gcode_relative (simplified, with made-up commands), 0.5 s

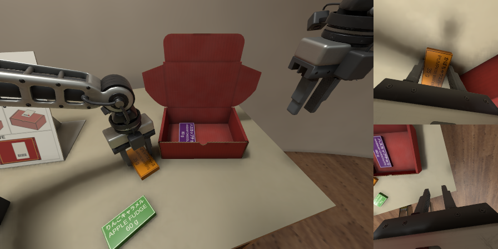R 327 -288 205, 1 0 -100, 0 -100 0, 30. L 409 81 16, 0 0 -100, 48 -88 0, 56. Base. Head -10 42. Camera 122 -14 378, 73 -13 -67, -17 -99 0

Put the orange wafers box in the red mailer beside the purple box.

T2 G91 G1 X-0.4 Y-0.7 Z30.1 A-0.1 B-0.5 C-0.5 S51.4
